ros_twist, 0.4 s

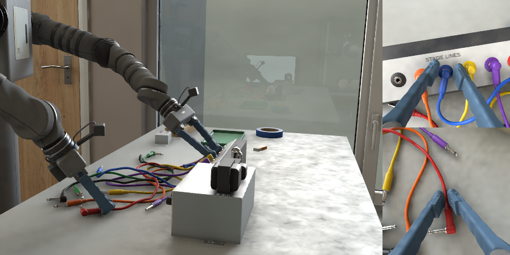R 401 -541 17, 54 18 -82, 31 -95 0, 6. L 687 -264 75, 69 -34 -64, -57 -80 -18, 25. Camera 477 -1558 388, 11 98 -18, 99 -11 2

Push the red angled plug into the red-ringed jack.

right_twist: {linear: {x: 0.005, y: 0.006, z: 0.059}, angular: {x: 0.02, y: 0.00, z: -0.02}}
right_gripper: {position: 0.000}
left_twist: {linear: {x: -0.033, y: 0.011, z: 0.047}, angular: {x: -0.02, y: 0.02, z: 0.00}}
left_gripper: {position: 0.025}
